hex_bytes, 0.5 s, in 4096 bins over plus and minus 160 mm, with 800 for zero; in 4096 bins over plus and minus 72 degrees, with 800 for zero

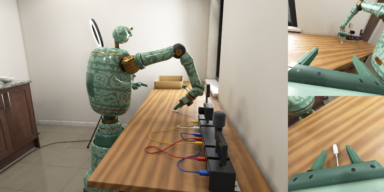R 234 429 1372, -56 70 44, 62 0 78, 63. L -30 353 1794, 68 7 -73, -74 0 -68, 110. Base. Camera 468, -1 24 97, 100 3 0

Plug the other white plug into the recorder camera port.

7847BC9428017FE7F6B10800800800800800800000800800800
